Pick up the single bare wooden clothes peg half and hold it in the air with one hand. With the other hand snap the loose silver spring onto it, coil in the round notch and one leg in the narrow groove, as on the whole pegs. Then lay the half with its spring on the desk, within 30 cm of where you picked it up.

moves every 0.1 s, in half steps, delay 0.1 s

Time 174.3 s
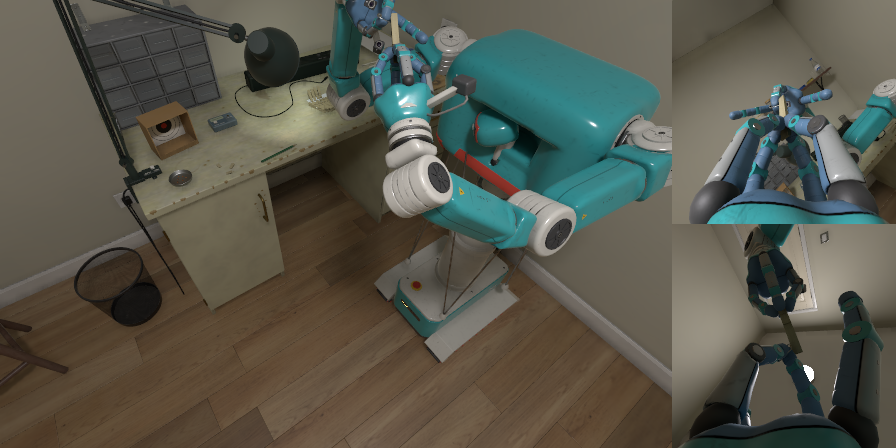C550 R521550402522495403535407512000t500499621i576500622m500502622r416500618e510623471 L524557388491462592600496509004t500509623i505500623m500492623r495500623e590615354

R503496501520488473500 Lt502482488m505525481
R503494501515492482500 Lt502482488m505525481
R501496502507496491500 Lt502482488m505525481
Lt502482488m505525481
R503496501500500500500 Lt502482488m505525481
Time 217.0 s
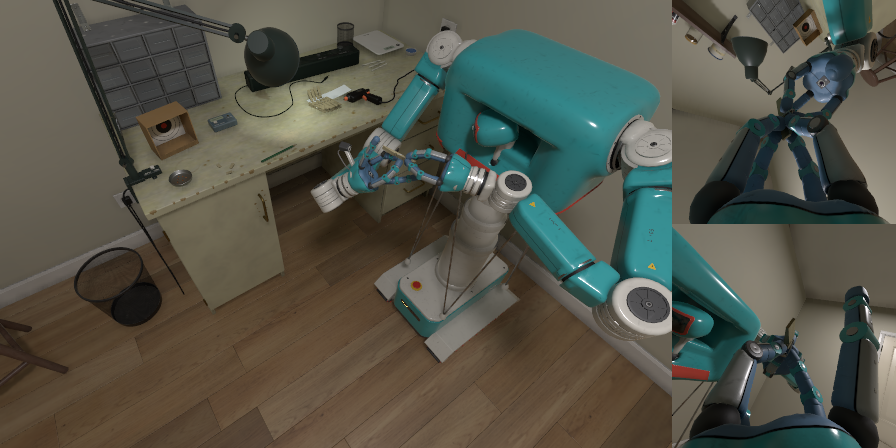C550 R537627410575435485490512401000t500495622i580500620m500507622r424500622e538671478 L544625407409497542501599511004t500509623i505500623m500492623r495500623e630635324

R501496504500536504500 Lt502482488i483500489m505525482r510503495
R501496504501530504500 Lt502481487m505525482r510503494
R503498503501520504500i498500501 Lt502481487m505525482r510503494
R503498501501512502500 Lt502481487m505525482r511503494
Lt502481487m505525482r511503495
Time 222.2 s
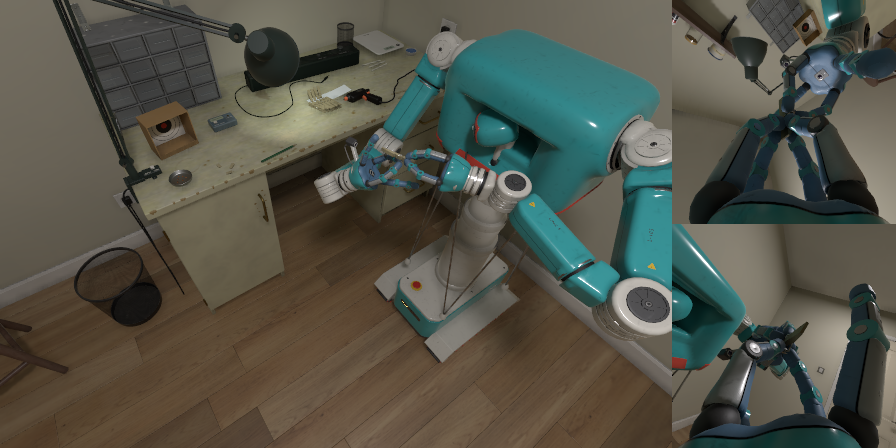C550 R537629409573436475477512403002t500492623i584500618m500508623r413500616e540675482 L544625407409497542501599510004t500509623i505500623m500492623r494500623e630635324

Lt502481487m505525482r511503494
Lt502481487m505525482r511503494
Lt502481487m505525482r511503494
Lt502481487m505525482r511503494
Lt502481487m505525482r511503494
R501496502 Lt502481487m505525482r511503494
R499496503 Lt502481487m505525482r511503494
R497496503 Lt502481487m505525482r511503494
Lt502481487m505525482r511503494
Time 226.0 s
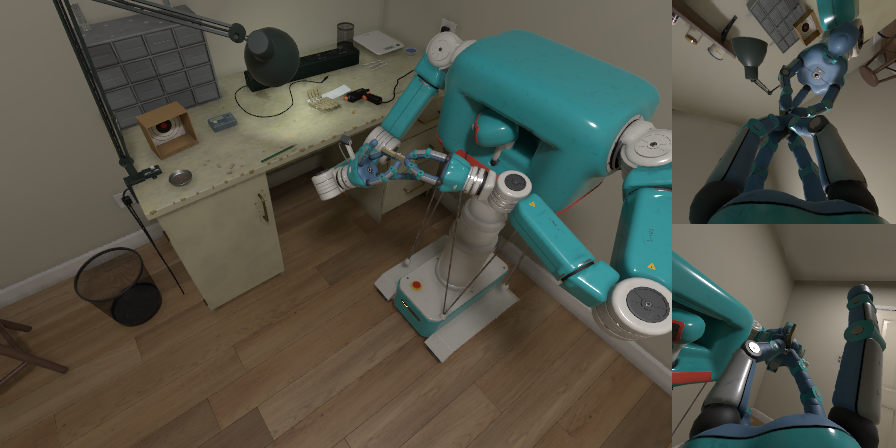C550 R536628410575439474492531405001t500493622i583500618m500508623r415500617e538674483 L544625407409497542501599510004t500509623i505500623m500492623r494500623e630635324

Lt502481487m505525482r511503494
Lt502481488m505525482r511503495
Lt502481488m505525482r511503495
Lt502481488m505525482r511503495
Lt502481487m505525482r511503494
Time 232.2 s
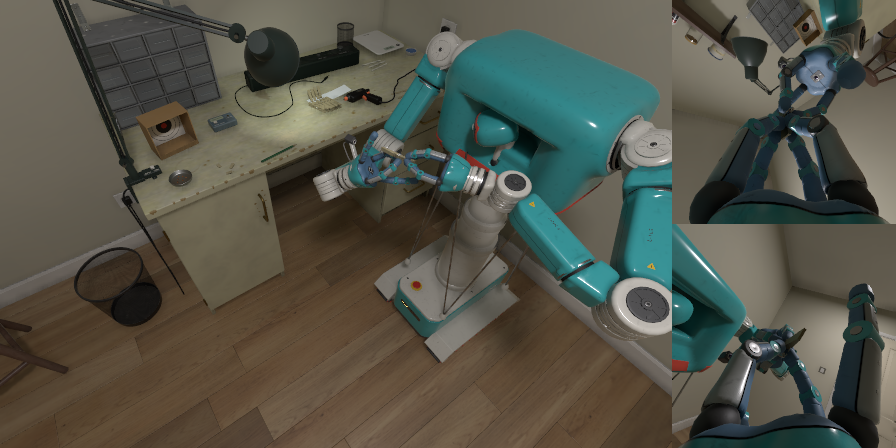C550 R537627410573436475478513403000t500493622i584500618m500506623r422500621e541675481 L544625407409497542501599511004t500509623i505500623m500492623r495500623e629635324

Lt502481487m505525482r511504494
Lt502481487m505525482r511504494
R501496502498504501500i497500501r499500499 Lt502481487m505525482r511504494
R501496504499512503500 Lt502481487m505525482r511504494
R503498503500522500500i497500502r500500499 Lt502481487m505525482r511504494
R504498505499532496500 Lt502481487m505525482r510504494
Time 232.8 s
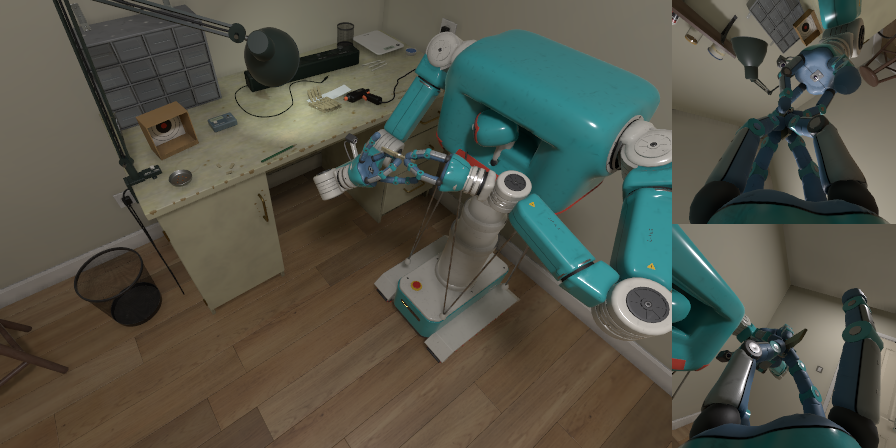C550 R537627410572437472474512404000t500493622i578500621m500506623r424500622e541676482 L544625407409497542501599511004t500509623i505500623m500492623r495500623e629635324

R504498505497536492500 Lt502481487m505525482r511504494
R506498504498538490500 Lt502481487m505525482r511504494
R506498504500538487500i501500499m500490494r500500501 Lt502481487m505525482r511504494
R508498504499538485500 Lt502481487m505525482r511504494
R507498502501536485500 Lt502481487m505525482r511504494
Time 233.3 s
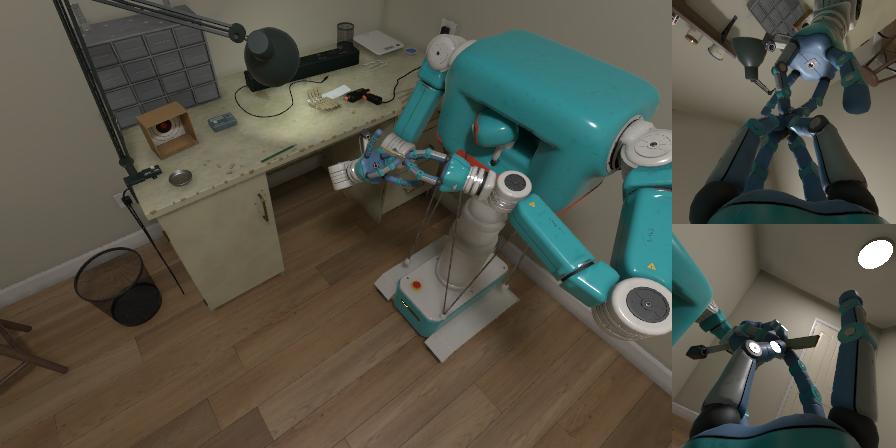C550 R537627411552431449442516420000t500494622i577500622m500507623r424500621e558686491 L544625407409497542501599510004t500509623i505500623m500492623r494500623e630635324

R507496502503534486500t500504498i499500500m500489493 Lt502481488m505525482r511504495
R507496502502528489500 Lt502481488m505525482r511504495
R505498502502520493500 Lt502481487m505525482r511504494
R502498499502512495500i499500501r499500499 Lt502481487i483500488m505525481r515504491
R500498500501504497500 L501498502t502480487i482500488m505526481r517503490
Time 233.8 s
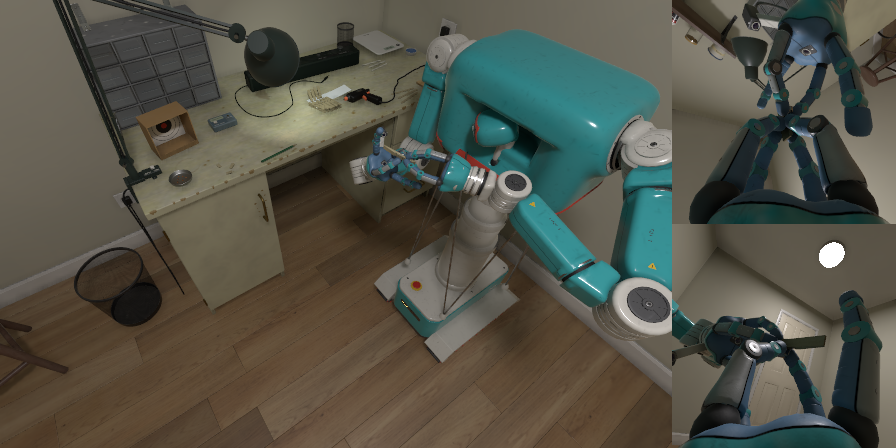C550 R538627411530428438426523437000t500494621i576500622m500507623r424500622e570689494 L544625407409497542501599510004t500509623i505500622m500492623r493500624e630635324

Ri499500500m500488493 Lt502481488i483500489m505525482r515504491
R502496499t500505498m500485491r501500500 Lt502480487i482500488m505526480r517503490
Rt500503499m500488493 Lt502481488i484500489m505525482r515504491
Rt500504498m500486491 Lt502480487i482500488m505527480r517503490
Rt500506497m500484490 Lt502479485i480500486m505529477r520503487
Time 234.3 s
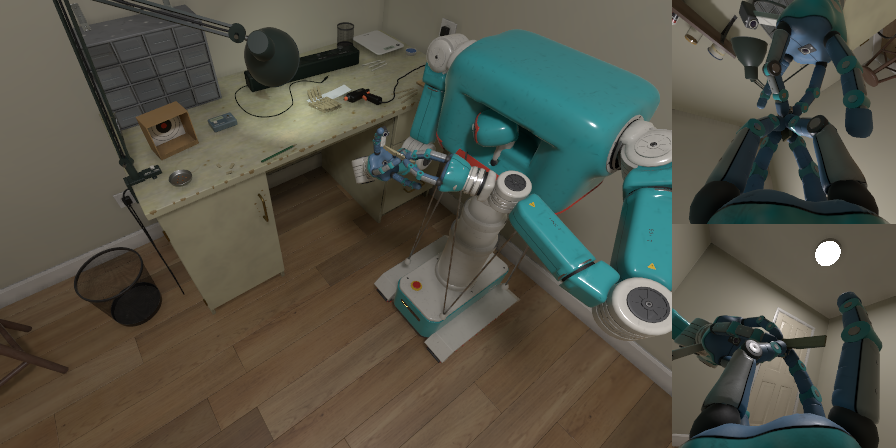C550 R538627411528428437426525438000t500494622i575500622m500507623r425500622e571689494 L544625407409497542501599511004t500509623i505500622m500491623r493500624e630635324

Rt500507496m500482488 Lt502477483i477500483m504532474r523503484
Rt500509495m500479485 Lt502477483m504532473r523503483
R500498500499504498500t500511494m500477483 Lt502477484m504532473r523503484
R499498503500506496500 L499498503500498500500t502478484i479500484m504532473r523503484
R499496503504512492500 L500498504500496500500t502478484i479500485m504532473r523503484
R499496503504516488500 L498498507500496500500t502478484i480500486m504532473r523503484
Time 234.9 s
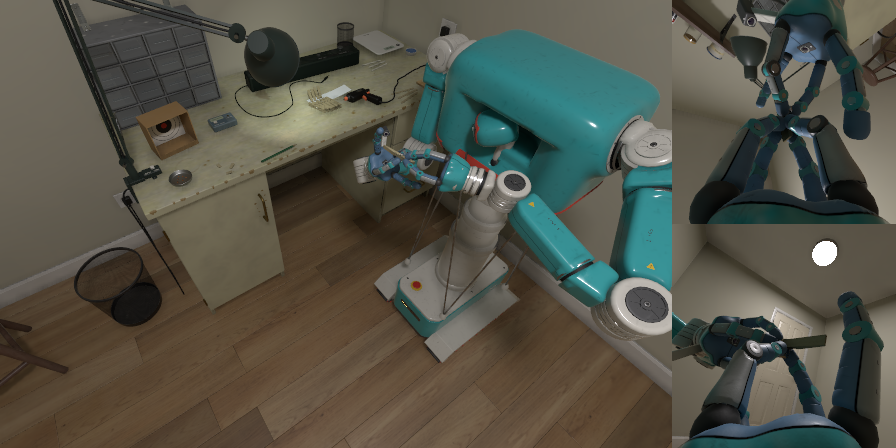C550 R537627411523427435424527442000t500495621i575500622m500506623r425500622e574690494 L543625407408497540501599511004t500509623i505500622m500491623r493500624e629636324

R499496503503520486500 L498498507500494500500t502478484m504532473r523503484
R497496503505522483500 L498498507500494500500t502478484i479500486m504532473r523503484
R497496503506522483500 L496498508500494500500t502478484i480500486m504532473r524503483
R497496503508520482500 L496498508500494500500t502478484m504532473r524503483
R497494503509520484500m500476482 L498498507500494500500t502478484i479500485m504533472r525503482
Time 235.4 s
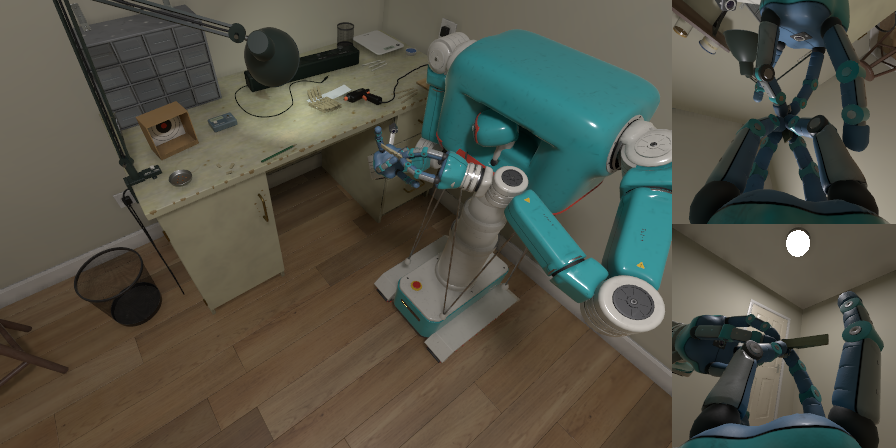C550 R536627412501429430420541457000t500495622i575500622m500506623r425500622e585690497 L542625408407497536501599511000t500505621i502500621m500492623r490500625e626638326

R497494503509520484500 L498498505498492501500t502483488i479500482m503531475r528502481
R497496503509520484500 L498500505497492499500t502483489i479500482m503530475r529502480
R495494504511520483500 L496500508499494498500t500483489m505531475r532502477
R495494504513518483500 L496498508500494500500t500484489m506531475r533503476
R495494504511516483500 L498498507500494500500m505530475r533503476
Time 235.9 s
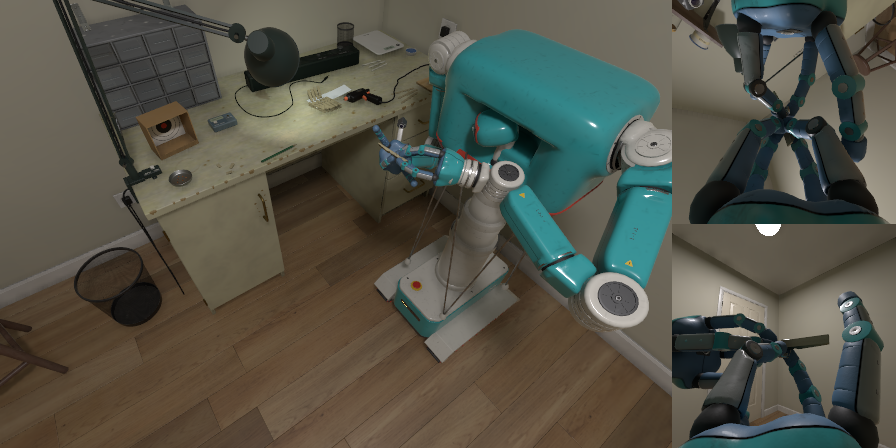C550 R535627413478437425422557475000t500495622i575500622m500507623r425500622e591690502 L540625409405496530500599511000t500505621i502500620m500492623r489500626e622640329

R496496501510514488500t500513492m500478484e483504528 L500498506499494498500m505530475r533503476
R496496501507512491500 L501498504m505531475r533503476
R496496501504508494500 L501498504498498501500m505531475r533503475
Lm505531475r533503475
Lm505531475r533504475
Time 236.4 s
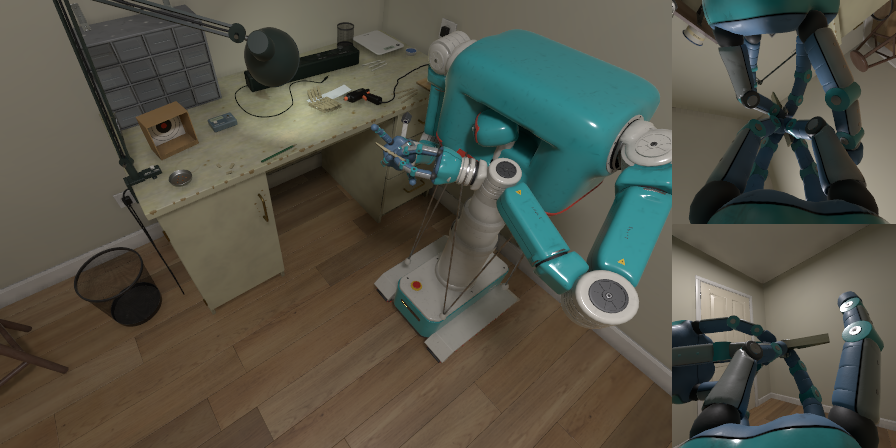C550 R535626413469443424425564483000t500495621i575500622m500508624r425500622e587691507 L539625410404496527499599511000t500504621i502500621m500491624r489500626e620640331

R498498501 Lm505531475r533504475
Lm504531475r533504475
Lm504531475r533504475
Lm504530476r533504475
Lm504530476r533504475
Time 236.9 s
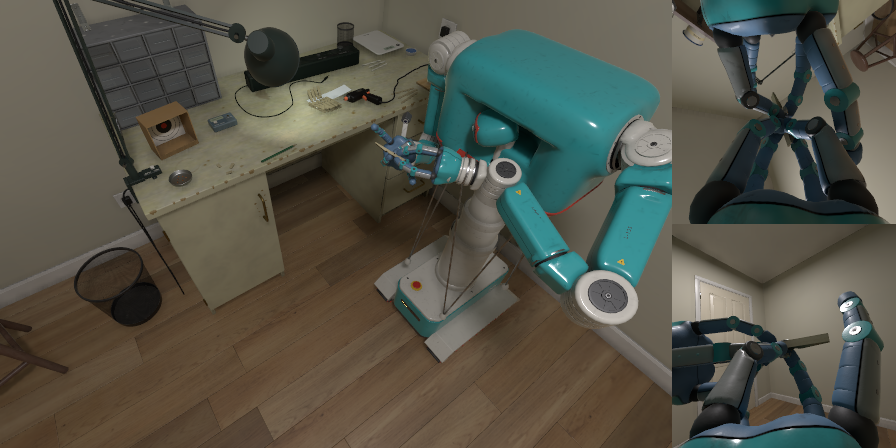C550 R535626413469443424425564483000t500496621i575500622m500507624r425500622e587691507 L539625410404496527499599511000t500504621i502500621m500491624r489500626e620640331

Lm504530476r533505475
R496500500502500506500 Lm504530476r533505474
R496500500503496509500 Lm504530476r533505474
R494502500504490518500 Lm504530476r533505474
R494502502505484524500 Lm503530476r533505474
R494502502506480528500 Lm503530476r533505474
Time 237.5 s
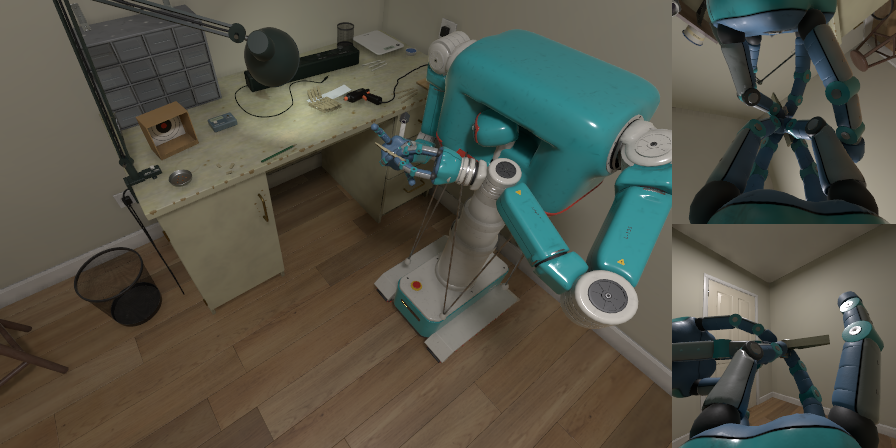C550 R534626413476442422422559480000t500495621i575500622m500507624r425500622e584691508 L539625410404496527499599511000t500504621i502500621m500491624r489500626e620641331

R492500503507476530500 Lm503530476r533505474
R492500501507476530500 Lm503530477r533505474
R492500501508476527500 Lm503530476r533506474
R494500502506480523500 Lm503529477r533506474
R494500502504486516500 Lm503529477r533506474
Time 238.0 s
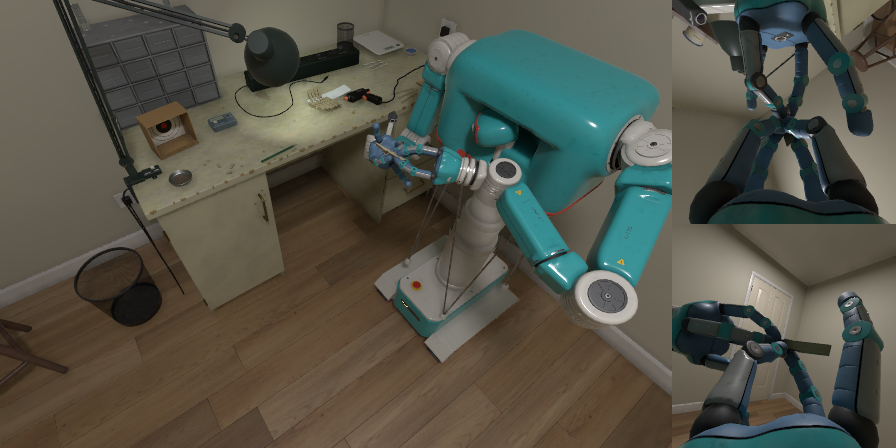C550 R534627413513445417416538462000t500496621i575500622m500507624r425500622e565689509 L539626410404496528499599511000t500505621i502500620m500492624r489500625e620641331

R496498501503492509500 Lm503529477r534506474
Lm502529478r533506474
Lm502529478r534506474
Lm502529478r534506474
Lm502529478r534506474
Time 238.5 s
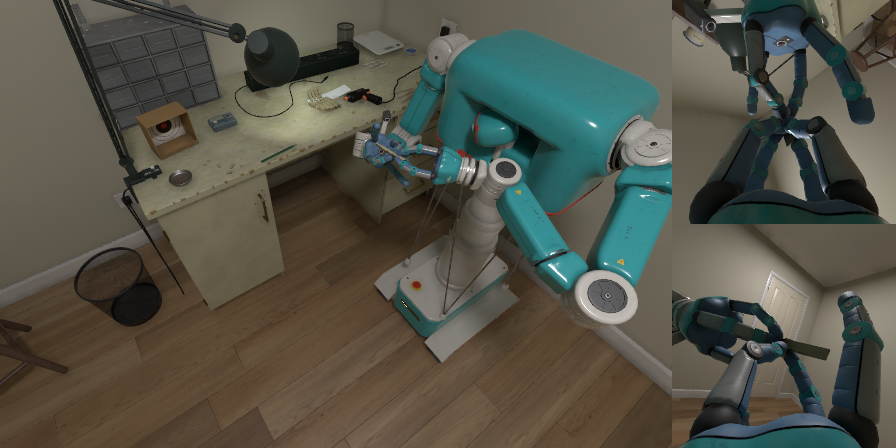C550 R534627413520447417416534458000t500495622i575500622m500507623r425500622e561689509 L539626410404496528499599511000t500505621i502500620m500492624r489500625e620640331

Lm502529478r534506473
Lm502529478r534506473
Lm502528478r534506473
Lm502529478r534507473
R499500503501506502500 Lm501529479r534507473
R501500502503512503500 Lm501528479r534507473
R501500502508522505500 Lm501528479r534507473
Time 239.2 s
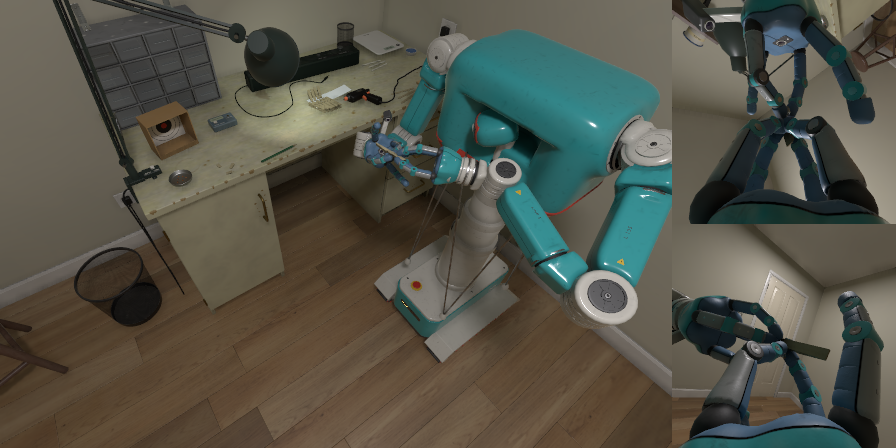C550 R534627413518448416414534461000t500495622i575500622m500507623r425500622e562689510 L539626410404497528499599511000t500505621i502500620m500492624r489500625e620640331

R503500501509528507500 Lm501528478r534507472
R501500502509528507500 Lm501527480r534507473
R501498502507522506500 Lm501528479r535507472
R501498502504514505500 Lm501527480r535507472
Lr535507472
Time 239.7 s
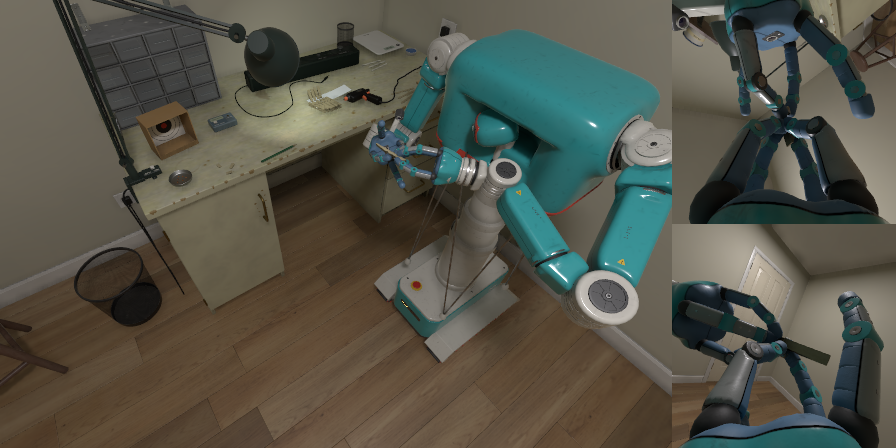C550 R534627414504454411407531480001t500495622i575500622m500509625r425500622e562689515 L539626410404497528499599511000t500505621i502500620m500492624r489500625e620640331

R500500500 Lr535507472
Lt500484490i480499484r534508473
Lt500489493i486500490m500522485r527505481
Rt500515490 Lr528507480
Lt500488492i484500488m500524483r529507478
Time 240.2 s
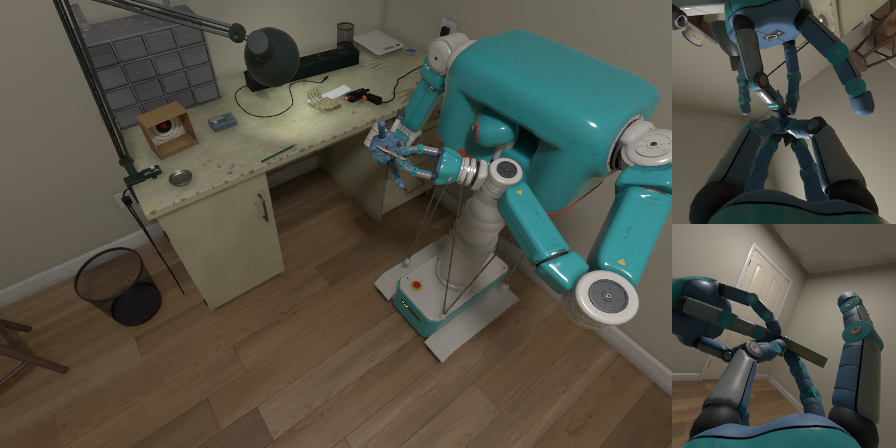C550 R534627414503454411407531481002t500493623i575500622m500508624r425500622e562689516 L540626410404497527500599510000t500505621i502500620m500492624r489500625e620640331

Lt500486491i481500485m500526480r532507475
Lt500484490i479500483m500529478r535507472
R502498499499494498500 Lr534507472
R499498498497484497500 Lt500484489m500528479r534507472
R499500496492472495500 Lr534507472
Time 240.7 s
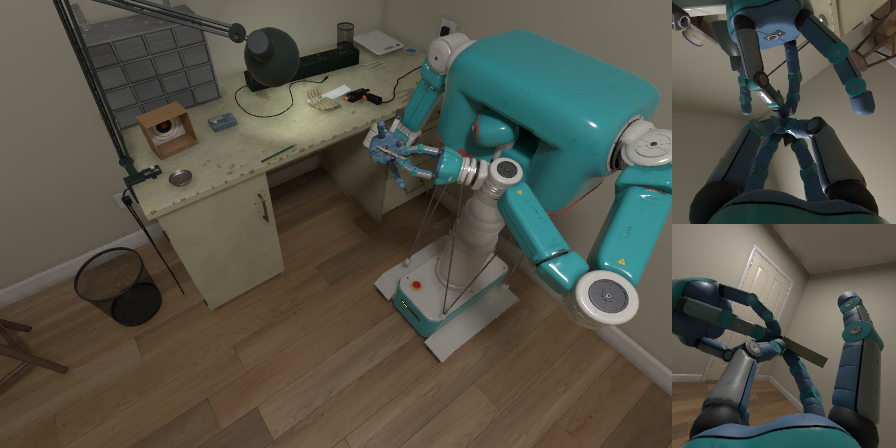C550 R534627414507453412408532476001t500493623i575500622m500508623r425500622e562688515 L540626410404497527500599510000t500505621i502500620m500492624r490500625e620640331

R497500497488460492500 Lr534507472
R497500497485452488500 Lm500529477r534507472
R497498497484448487500t500515490m500479486 Lt500486490m500528478r534507473
R495498498485446488500t500511493m500485491 Lt500490494i485500489m500522485r528507480
R495498498485446488500t500509495m500488493 Lt500488492i482500487m500525482r531507477
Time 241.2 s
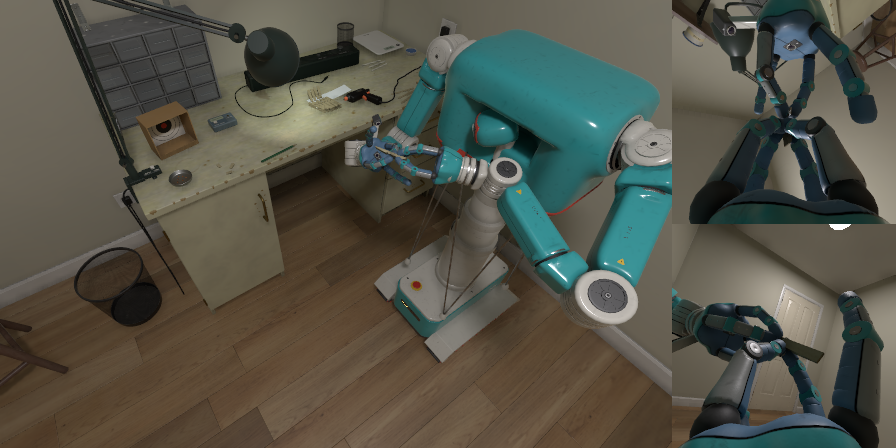C550 R533627413535441427429534438000t500494622i575500622m500505622r425500622e558688505 L540625410404497527500599511000t500504621i502500620m500492623r490500625e620640331

R494500496486446486500t500509495m500488493 Lt500485490i480500484m500527479r533507474
R496500495488448485500t500508495 Lt500488492i482500487m500523485r531507477
R497500497489448487500 Lt500486490i480500484m500526482r533506474
R499498496490450489500t500506496m500490494e484476438 Lt500489493i484500488m500521486r529507479
R499498496492460490500t500505497m500492495e501482438 Lr529507479
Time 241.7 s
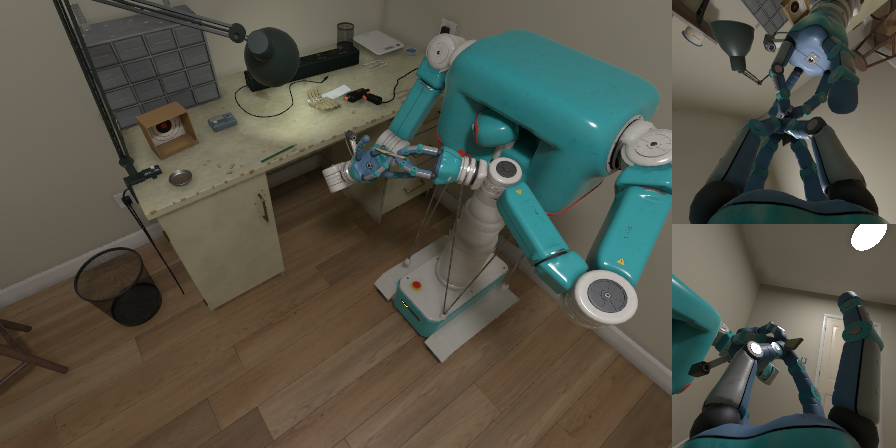C550 R532628412558427463478530407000t500495622i575500622m500505622r425500622e547681487 L539625410404497527499599510000t500504621i502500620m500492624r490500625e620640331

R499498498495472493500t500506496m500489493e510486452 Lt500487491i481500485m500525482r531506475
R500498500497484497500t500505497m500492495 Lt500485489i479499483m500528478r534507472
R500498500499494498500t500507496m500489493 Li479499483r534507472
Rt500509495m500487492 Lm500527480r534506473
Rt500510494m500485490 Li479499483m500528478r534507472
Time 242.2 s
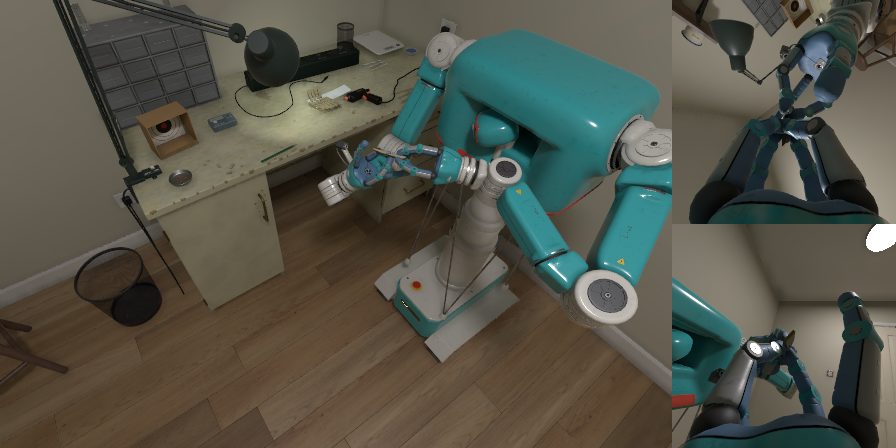C550 R532628412559424473493528404000t500495622i575500622m500505622r425500622e548678480 L539625410404497527499599510000t500503621i502500620m500492624r490500625e620640331

Rt500511493m500482488 Li479499483r534507472
Rt500513491m500480486 Lm500527480r534506473
Lt500486491i481499485m500526481r533504474
Lt500494496i491500494m500513493r516503491
Lt500501500i501500500m500499500r499500500
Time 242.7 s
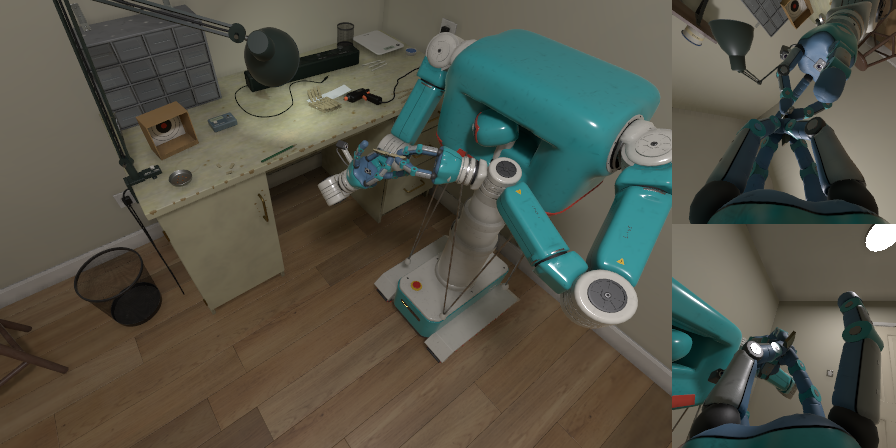C550 R532628412559424473493528404000t500495622i575500622m500505622r425500622e548678480 L539625410404497527499599510000t500503621i502500620m500492624r490500625e620640331

Lt500502500i502500500m500498500r498500500
Rt500510494m500484489 Lt500503500i502500500m500497500r498500500
Rt500505497m500490494 Lt500503499i503500499m500497499r497500499
Rt500504498m500492495 Lt500508500i509500500m500491499r492500498
Lt500507501i510500502m500491499
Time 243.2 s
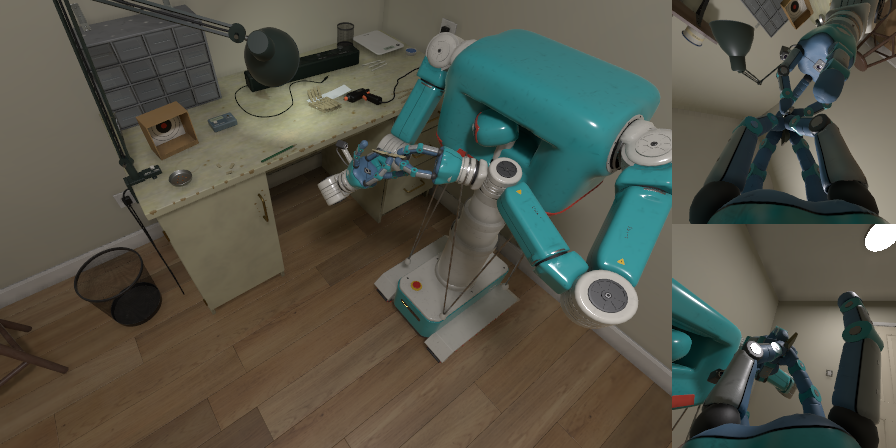C550 R532628412559424473492528404000t500495622i575500622m500505622r425500622e548678480 L539626410404497527500599510007t500509621i507500621m500488624r486500625e620640331

Lt500507501i509500502m500494499
Li506500502m500498500r499500500
Lt500503501r501500500
hold
Lm500501500
R503496501500496504500 L501496502506504498500i501500500
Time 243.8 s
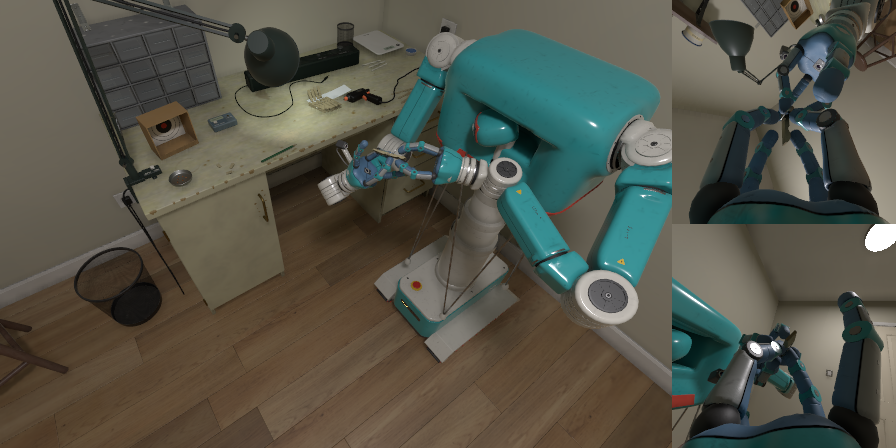C550 R532628412559424473492528404000t500494622i575500622m500505622r425500622e548678480 L539626410404497527500599510023t500518623i517500623m500482623r482500623e620640331

R500496500500494511500 L502496499513508495500e509492490
R497496499501490519500 L500496496520514491500
R496494500499486526500 L498496494527520488500
R496492500498486524500 L498496494528520490500
R497494499499488522500 L500496494524516491500
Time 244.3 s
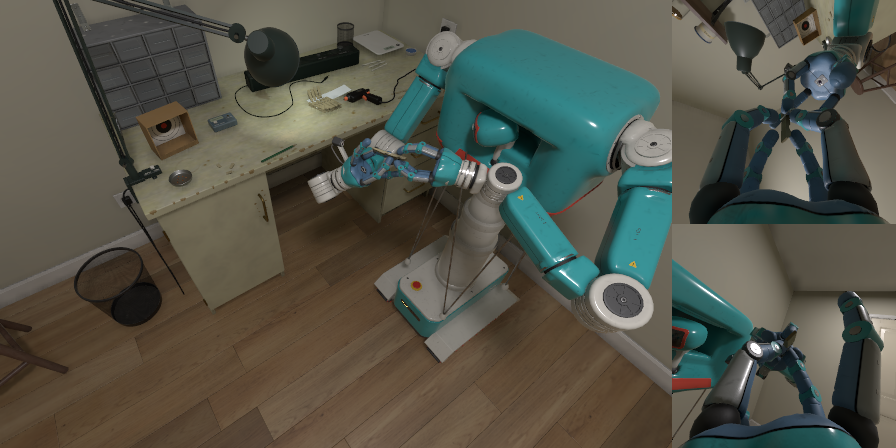C550 R532627412574436480497527404000t500494622i575500622m500505622r425500622e539672477 L539625409408498540511595529022t500518623i517500623m500482623r482500623e625639327

R498496501501492515500 L501496497514510493500
hold
hold
L501498502506500500500t500498500i499500500m500502500r502500500
L501498502510500498500t500495500i496500500m500505500r505500500
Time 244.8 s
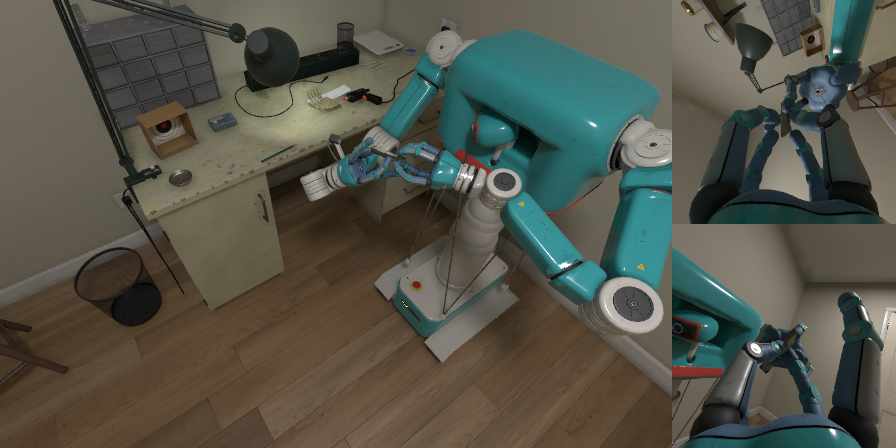C550 R531627412579441482499527404000t500494622i575500622m500505622r425500622e536669476 L539625409410499544516592535022t500518623i517500623m500482623r482500623e627639326

L501498502r505500500
L501498502502500499500t500495500i495500500m500505500r505500500
Lt500495500i495500500m500505500r506500500
Lt500495500i495500500m500505500r506500500
Lt500495500i495500500m500505500r506500500
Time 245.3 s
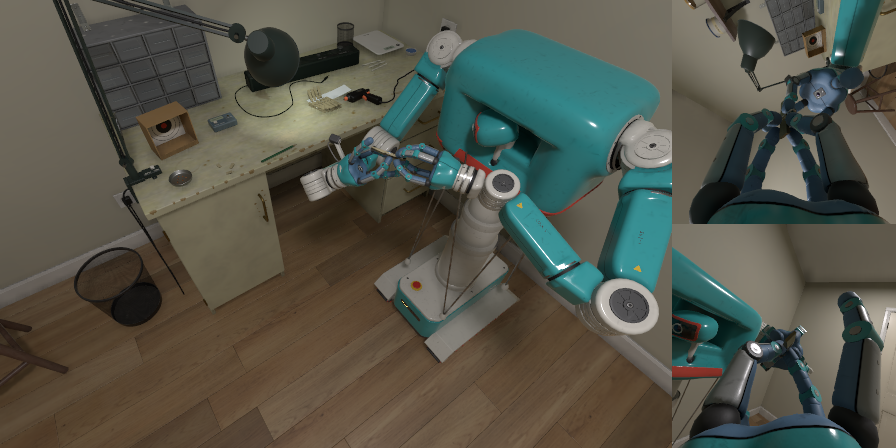C550 R531627412579441482499527404000t500494622i575500622m500505622r425500622e536669476 L539625409410498544517590539009t500511623i512500623m500488623r488500624e627641327

Lt500500499i495500500m500502500r506500500
Li495500500m500501499r506500499
Li495500500r502500499
Lt500492497i491500495m500512494r511500494
Lt500479488i473500478m500530479r529500477
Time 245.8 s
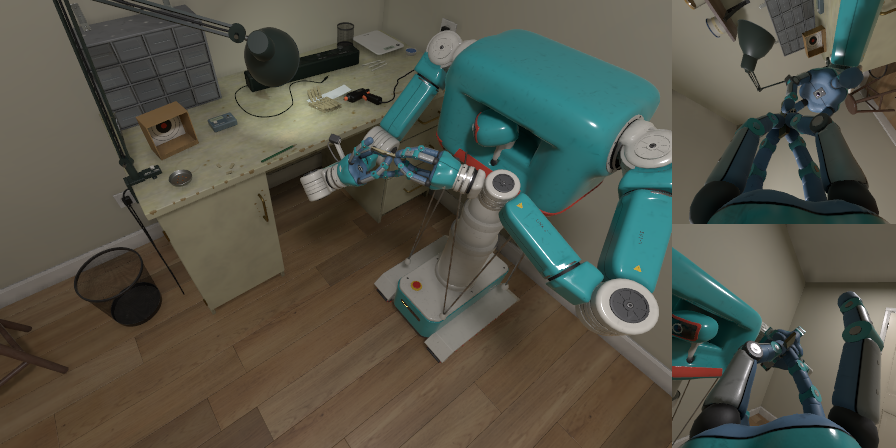C550 R531627412579441482499527404000t500494622i575500622m500505622r425500622e536669476 L539625409410498544517590539007t500510623i507500624m500489624r493500624e627641327

Lt500470477i462500459m500541461r540500458
Lt500475481i468500469m500535469r535500467
Li469500471m500534470r533500469
hold
Li470500472
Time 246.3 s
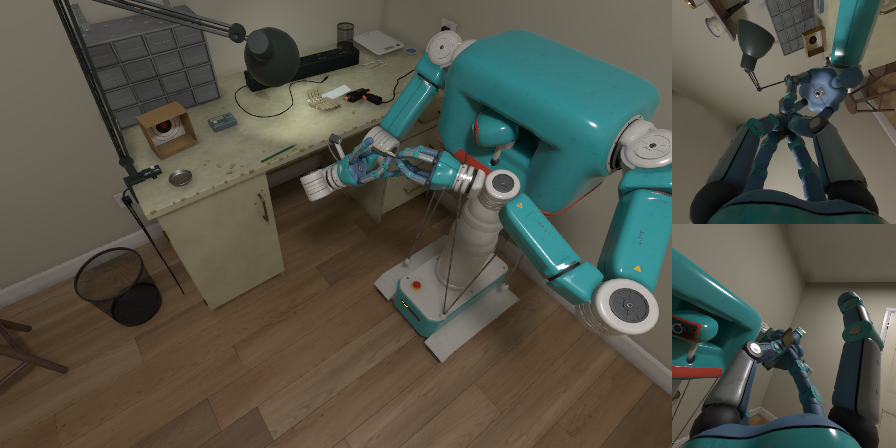C550 R531627412579441482499527404000t500494623i575500622m500505622r425500622e536669476 L539625409410498543517591539003t500508623i505500622m500491623r495500623e627641327

hold
Rt500503498m500496498
Rt500501500m500500501
Rt500498500m500502500
Rt500497500m500502500
Rm500502498
Ri501500499m500502499r499500499
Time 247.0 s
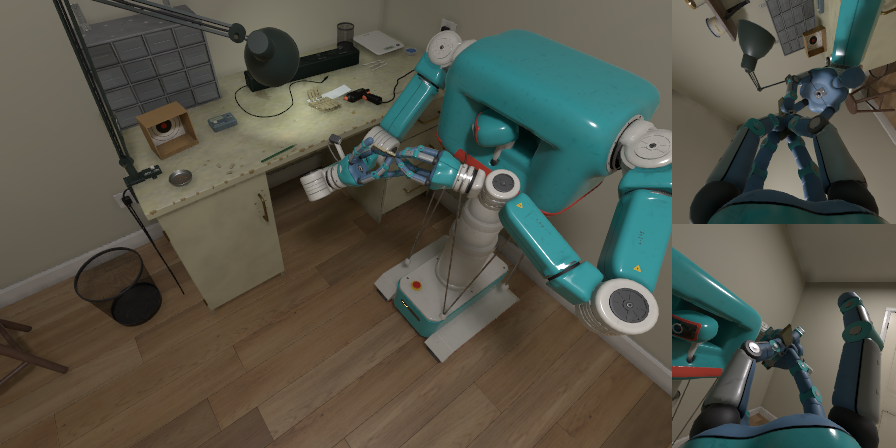C550 R531627412579441482499527404002t500492623i575500622m500507623r425500622e536669476 L539625409410498543517591539003t500508623i505500622m500491623r495500623e627641327

Rt500499500
Rt500499500 Li470500474r533500470
Ri501500500r499500500
Rt500499500
R503496501501504497500
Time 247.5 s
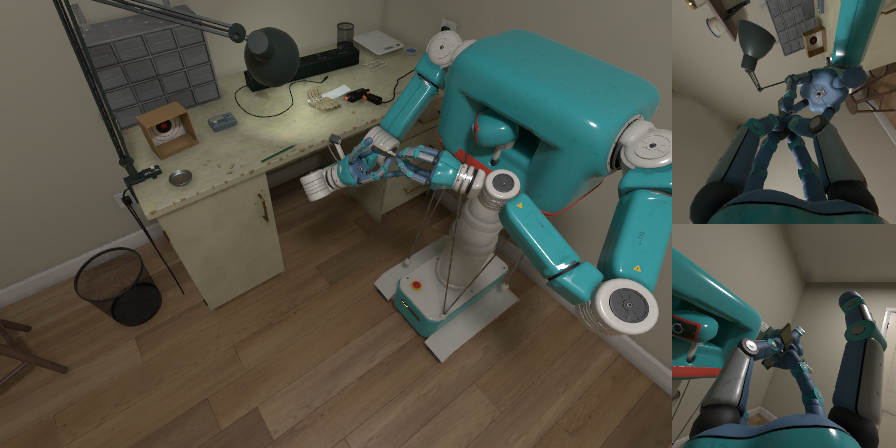C550 R531627412579441482499527404006t500490622i576500621m500509622r424500621e536669476 L539625409410498544517590539003t500508623i505500622m500491623r495500623e627641327

R503498503503508490500t500499500
R504500505506516483500
R507502508512524474500
R507502508511524472500
R505502507508520480500i502500499r498500499 Lt500475480i471500474m500535469
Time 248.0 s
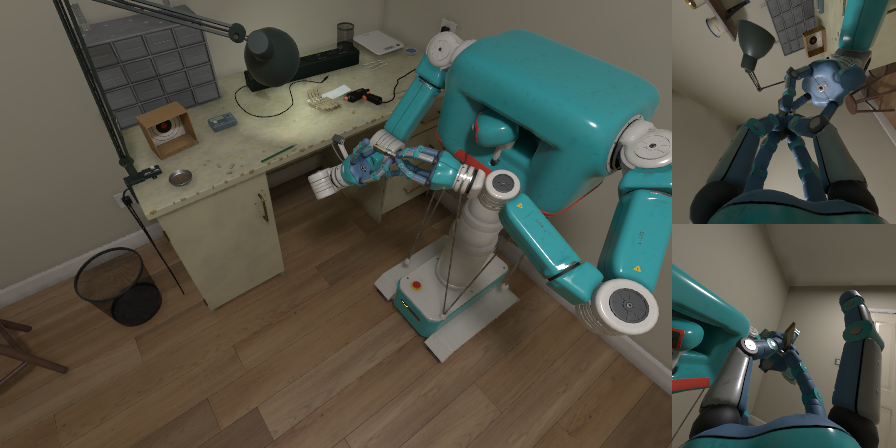C550 R532628412565431468490534406006t500490622i576500621m500509622r424500621e546679484 L539625409410498544517590539003t500508623i505500622m500491623r495500623e627641327

R503500503506512487500i510500495m500501501r490500494
R501498504502506495500t500500501i512500493r488500493
Ri514500491r489500493
Ri512500492m500501500r491500494
Rm500501500r493500495
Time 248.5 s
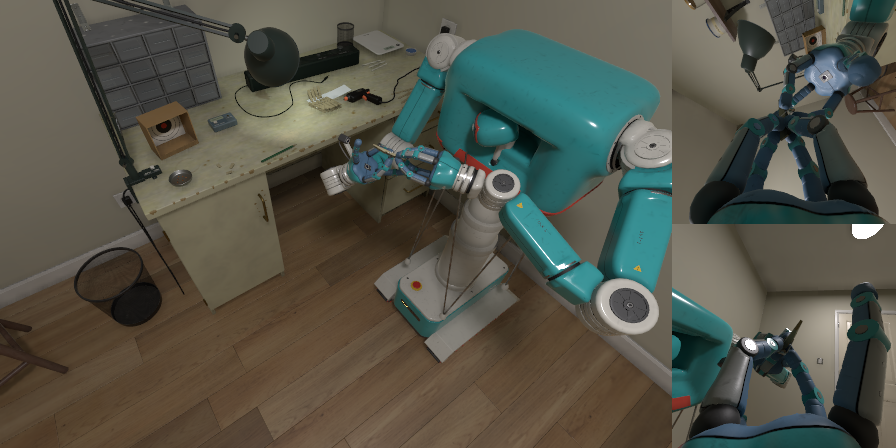C550 R532628413557427461485538409008t500489623i587500615m500510623r414500616e550681486 L539625409410498544517591539003t500508622i505500622m500491623r495500623e627641327

Ri505500496
Rt500499500i502500498r496500497 Li471500475r532500471
Rr496500497
Ri501500499
R503498501t500505500m500495500
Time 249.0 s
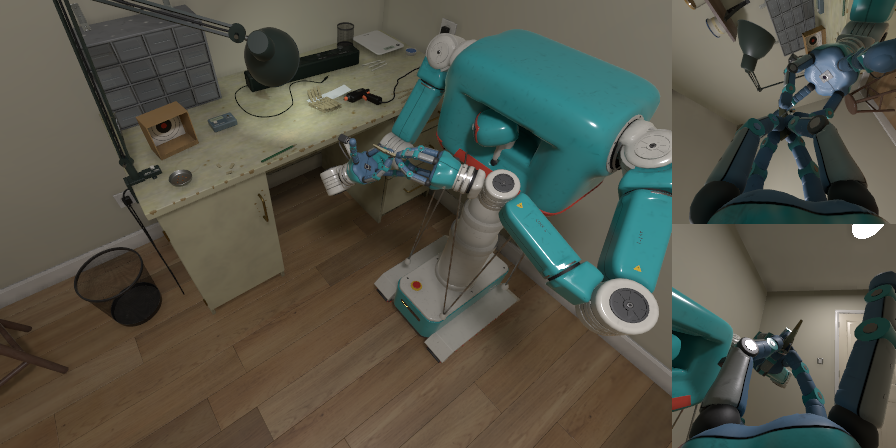C550 R532628413557427461485538409009t500489623i596500609m500511623r404500609e550681486 L539625409410498544517591539003t500508622i505500622m500491623r495500623e627641327

R504498500502500499500
R505498502503500497500t500506500
hold
Rt500504497i499500501m500494496r501500501 Lt500475479i472499476m500535468
Rt500507495i496500504m500488493r505500504
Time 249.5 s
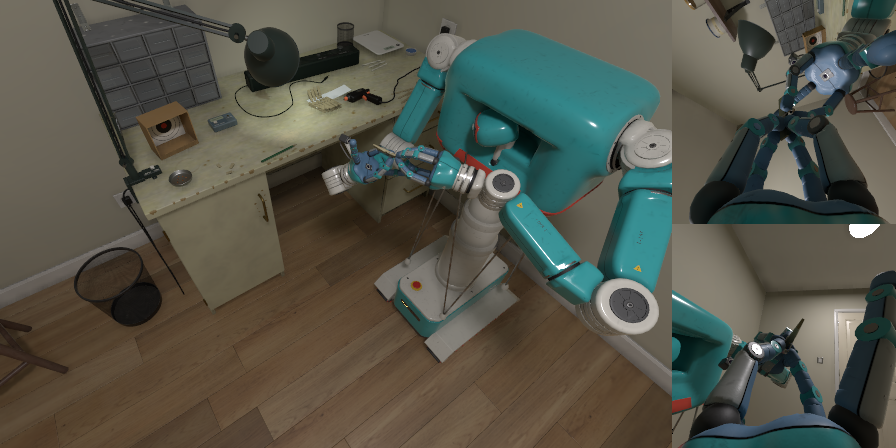C550 R532628413556427460486539409002t500493624i596500609m500509624r404500609e551682487 L539625409410498544517591539003t500508622i505500622m500491623r495500623e627641327

Ri495500504
Rt500507496i495500504r505500504
Ri495500504r505500504
Ri495500504r505500504
Ri494500504r506500504
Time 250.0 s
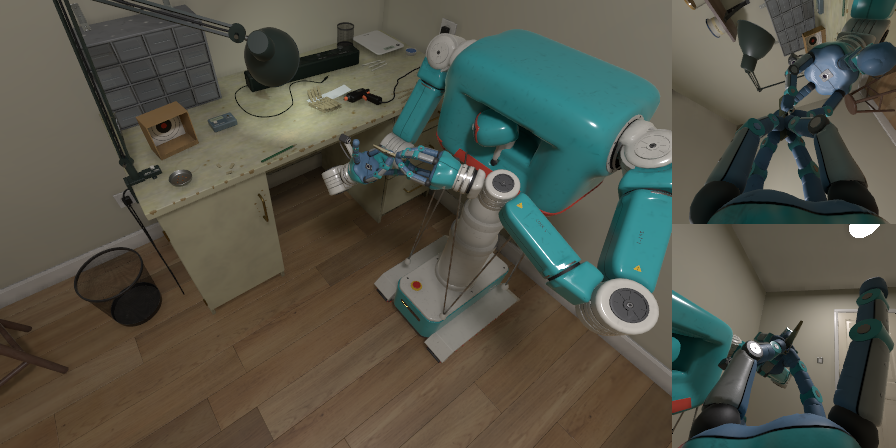C550 R532628413556427460486539409001t500493623i590500614m500508623r411500614e551682487 L539625409410498544517590539003t500508622i505500622m500491623r495500623e627641327

Ri494500504r506500504
Ri495500503r506500504
R501498502501504502500t500512493i496500502m500482489r505500503 Li472499477r532499471
R503498501501512504500t500519487m500473479
R503496503503524508500t500521485i496500502m500470476
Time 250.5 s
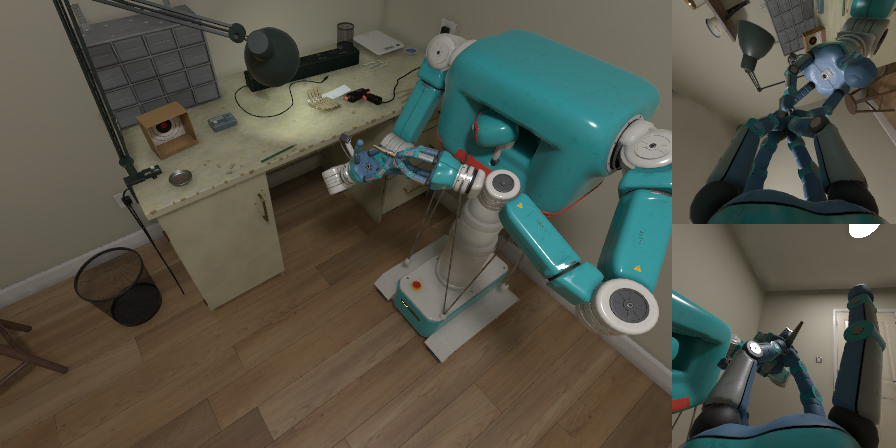C550 R532628413555428457482539410000t500495622i582500619m500506622r418500619e552683488 L539626409410498544517590539003t500508622i505500622m500491623r495500623e627641327

R506498504506538511500i495500502r503500501
R507498506507548512500t500518487i495500502r503500501 Lt500475480i472499477m500536467r532499471
R507498506507554514500t500516488i496500502r503500502
R506498504507556514500t500515489m500470475r503500502 Li472499477r532499471
R506498504506556515500 Li472499477m500536466r532499471
